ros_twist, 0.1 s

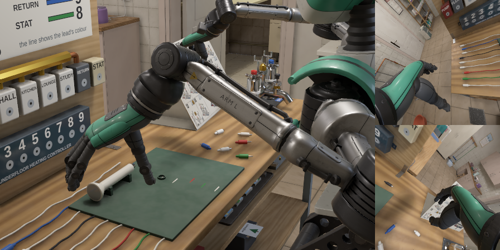R 572 -265 244, 5 -15 -99, 100 -6 6, 44, tips 15 17 125, 24 76 126, 6 76 126, -10 40 66, -21 39 59. L 312 494 273, 1 0 -100, -88 -48 -1, 96, tips 15 12 123, 21 -106 124, 4 -106 125, -13 -107 122, -28 -104 102. Base. Camera -146 1072 648, 45 -81 -36, -88 -48 0

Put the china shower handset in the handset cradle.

right_twist: {linear: {x: 0.015, y: 0.245, z: -0.001}, angular: {x: 0.00, y: 0.00, z: 0.00}}
right_gripper: {position: 0.044}
right_thumb: {thumb_x: 0.000, thumb_y: 0.000, thumb_z: 0.000}
right_index: {index_x: 0.000, index_y: 0.000, index_z: 0.000}
right_middle: {middle_x: 0.000, middle_y: 0.000, middle_z: 0.000}
right_ring: {ring_x: 0.000, ring_y: 0.000, ring_z: 0.000}
right_little: {little_x: 0.000, little_y: 0.000, little_z: 0.000}
left_twist: {linear: {x: 0.000, y: 0.000, z: 0.000}, angular: {x: 0.00, y: 0.00, z: 0.00}}
left_gripper: {position: 0.096}
left_thumb: {thumb_x: 0.000, thumb_y: 0.000, thumb_z: 0.000}
left_index: {index_x: 0.000, index_y: 0.000, index_z: 0.000}
left_middle: {middle_x: 0.000, middle_y: 0.000, middle_z: 0.000}
left_ring: {ring_x: 0.000, ring_y: 0.000, ring_z: 0.000}
left_little: {little_x: 0.000, little_y: 0.000, little_z: 0.000}
cmd_vel: {linear: {x: 0.000, y: 0.000}, angular: {z: 0.00}}
